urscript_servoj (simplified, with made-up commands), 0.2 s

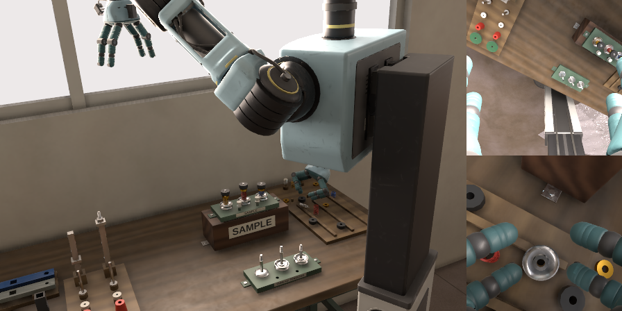R joints -19 42 3 73 97 -70 -37, 320 -361 65, 19 69 -70, 98 -7 20, 35, tips 19 -26 110, 19 25 110, -19 26 110, -19 -26 110. L joints 131 5 -128 43 -40 101 -62, 559 115 606, 0 0 -100, 0 -100 0, 112, tips 19 66 131, 19 -66 131, -19 -66 131, -19 66 131. Torso joints 832. Base. Camera -323 847 777, 57 -73 -37, -80 -59 -5
right: servoj([-0.3297, 0.7392, 0.0589, 1.2815, 1.6990, -1.2263, -0.6513])
right: rq_move(176)
right: set_thumb([0.019, -0.026, 0.110])
right: set_index([0.019, 0.025, 0.110])
right: set_middle([-0.019, 0.026, 0.110])
right: set_ring([-0.019, -0.026, 0.110])
left: servoj([2.2874, 0.0905, -2.2420, 0.7452, -0.6941, 1.7666, -1.0804])
left: rq_move(0)
left: set_thumb([0.019, 0.066, 0.131])
left: set_index([0.019, -0.066, 0.131])
left: set_middle([-0.019, -0.066, 0.131])
left: set_ring([-0.019, 0.066, 0.131])
set_torso([0.832])
set_base([0.000, 0.000, 0.0000])

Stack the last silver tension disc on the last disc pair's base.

right: servoj([-0.3043, 0.7015, 0.0107, 1.2601, 1.6234, -1.1369, -0.6264])
right: rq_move(175)
right: set_index([0.019, 0.026, 0.110])
left: servoj([2.2869, 0.0901, -2.2421, 0.7442, -0.6942, 1.7669, -1.0807])
